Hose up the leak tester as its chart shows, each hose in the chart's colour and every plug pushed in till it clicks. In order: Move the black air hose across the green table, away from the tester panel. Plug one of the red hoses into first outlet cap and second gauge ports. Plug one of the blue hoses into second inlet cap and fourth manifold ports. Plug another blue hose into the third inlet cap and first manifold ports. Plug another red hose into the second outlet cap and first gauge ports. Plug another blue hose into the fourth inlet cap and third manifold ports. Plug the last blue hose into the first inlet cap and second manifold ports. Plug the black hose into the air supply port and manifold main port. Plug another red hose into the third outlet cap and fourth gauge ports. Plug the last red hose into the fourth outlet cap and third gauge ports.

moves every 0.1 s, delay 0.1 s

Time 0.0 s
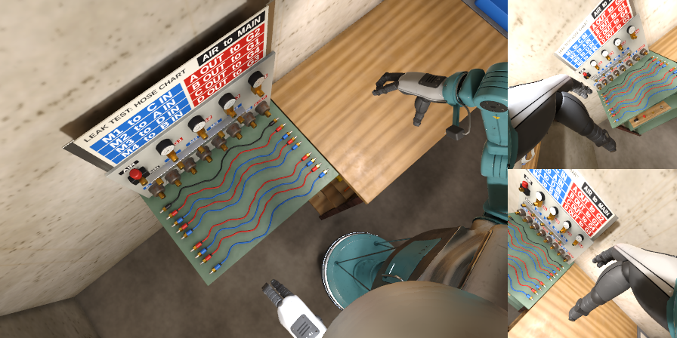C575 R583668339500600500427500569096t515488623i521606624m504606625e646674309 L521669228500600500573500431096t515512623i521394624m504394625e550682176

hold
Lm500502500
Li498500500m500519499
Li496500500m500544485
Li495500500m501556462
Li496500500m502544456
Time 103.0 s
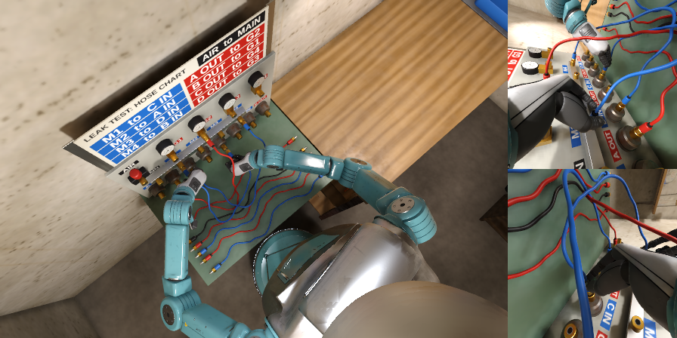C575 R479789339463572558425514435000t516538625i516556626m507544573e584757319 L444764315456582535436498423011t515472624i515435626m507456574e449743213

R494497510t503533484i506468483m500500497
R493497514t503534483i506468482m500500497
R493496516t503534482i506467481m500500497
R493496516t503535481i506466480m500500497
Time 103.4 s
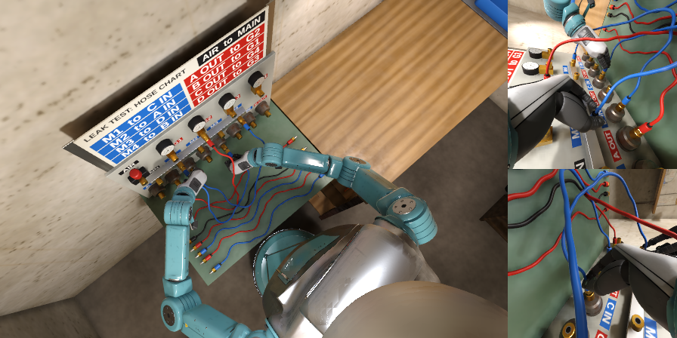C575 R478789341463573558425514435000t517538625i517555626m507544570e582756320 L444764315455582536436498423011t515472624i515435626m507456574e449743213

R495498514m500500497
Rt503532484i506469483m500500497
Rt502527488i505473487m500500497
Rt501523491i503477490 L499501502
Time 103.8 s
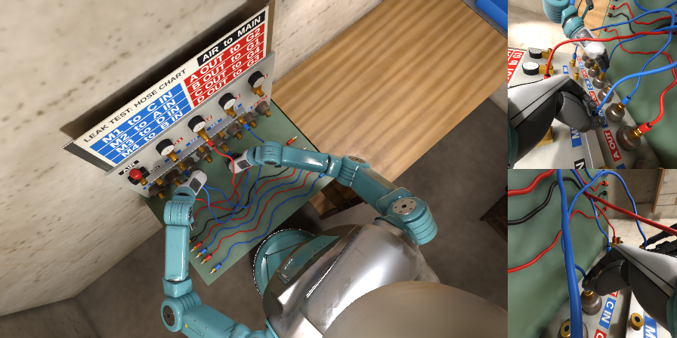C575 R478788341463574557426513435000t516538624i517555626m507544566e581755321 L444764315455582536436498423011t515472624i515435626m507456574e449743213

R496499513t501518494i503482493m500500499
R497501508t500513496i502487496m500500501
R500504502t499508497i500492497m500500503
R501505500
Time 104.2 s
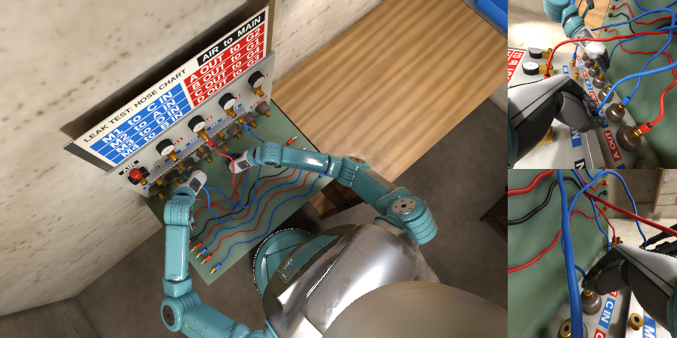C575 R478788341463573558425513435000t517538625i517555626m507544565e582755320 L444764315456582536436498423011t515472624i515435626m507456574e449743213

R501504499t499510497i501491497m500500503
Rt499505498i500495498
R500503501t499497499i499503499m500500505
Rt500492500i499509500m500500506
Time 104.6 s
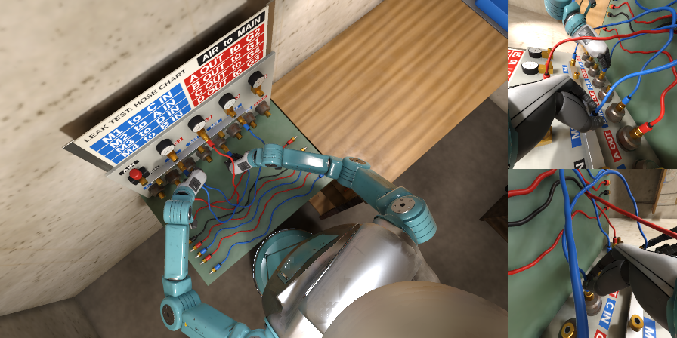C575 R478789340463572558425514435000t515537625i516556626m507544569e582756320 L444764315456582536436498423011t515472624i515435626m507456574e449743213

Rt500491500i499510500m500500502
R501498498t501492500m500500502 L502497499
R503493495t500497500i499503500 L504493497
R507488495 L506488495500499500500
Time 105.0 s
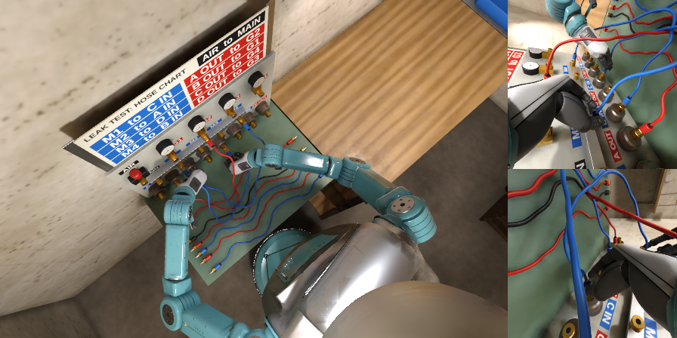C575 R478789340463572558425514435011t515528624i515565626m507544573e583756320 L444763315456582536436498423011t515472624i515435626m507456574e449743213

R512484497 L507484493500497500500
R517479500500502500500 L508481493500493501500
R520477502500504500500t500501500i500499500 L508481493500489502500
R522477500500508501500t501508498i501492498e514504498 L506484494500486502500
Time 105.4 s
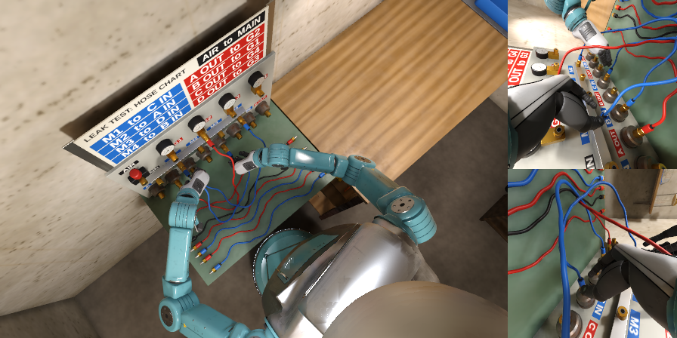C575 R484781339464572559424514437011t515528624i515565626m507544574e587756321 L447756312452582532441498419011t515472624i515435626m507456574e448742213

R523477497501512502500t500502500i500498500e512507492 L503488494501483502500t500498500i500502499
R522478489501516501500t501510498i502491498m500500499 L499494491501481503500t500496499i501506498
R521478482501518501500t502516495i503485495m500500497 L495500486500481503500t501486496i502516495m500500498
R520478478501519502500t500498501i500502501m500500501 L492506482500481503500t500499500i500501500m499500500
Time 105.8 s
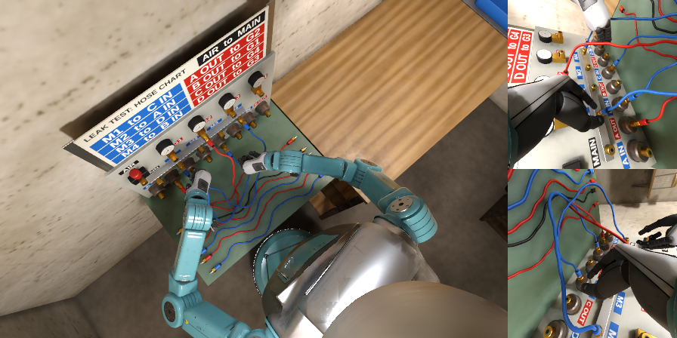C575 R496770336476571567411512455000t516538622i517555623m507544573e592760317 L447752307442579518467497406003t515467623i516441624m507456574e450744215

R520478477501520503500 L490511479501481503500t501489497i501509497m500500498
R521480479500520502500 L489517478501481503500t500506503i499492503m500500501
R522484481500520502500 L489521478500481503500t500505502i499494502
R522491486501520502500 L488526479500481503500
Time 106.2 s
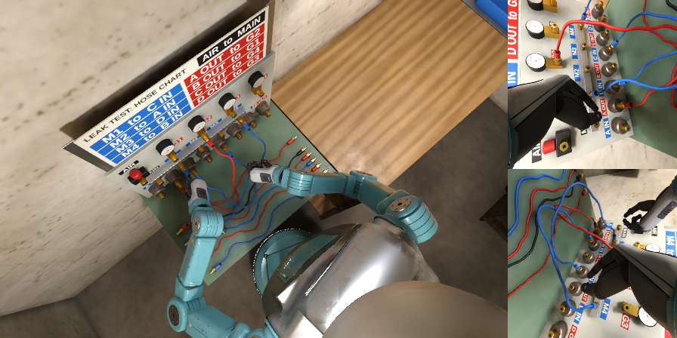C575 R504762328491570571403509479006t515532624i516562626m507544574e590763310 L443757298436577503492497400000t516464623i516443624m506456573e452747211

R522498490501520502500 L489530480500481503500
R523504495501520501500 L489533480500481503500
R523508499501520501500 L490535481501481502500
R523512503501519502500 L491535483501481503500
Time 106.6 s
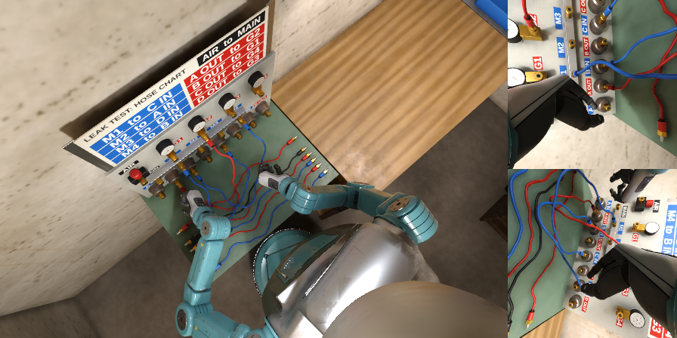C575 R515762325511569571401506509007t515531625i516562626m507544575e590767302 L438770289435575485520498402007t515469625i515438625m506456574e457753206

R523514507501519502500 L494533485500481503500
R522517512501520502500 L498532488500481503500
R520519517500520502500 L500531490500481503500
R520520521500519502500 L501530492501482503500
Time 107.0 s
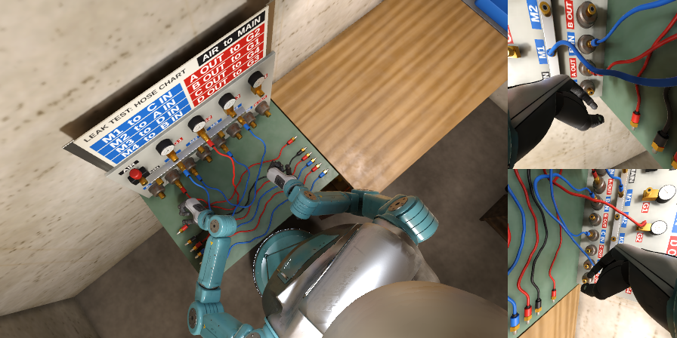C575 R525769329528569566407502537007t515531625i516562626m507544575e595769297 L437785282439572468547500412007t515469625i515438625m506456574e465759205

R519521523501519502500 L501530493501484502500
R517522524501518501500 L501527495500488502500
R515522524501516501500 L501523496500492501500
R510522524501513502500 L501517497500495500500
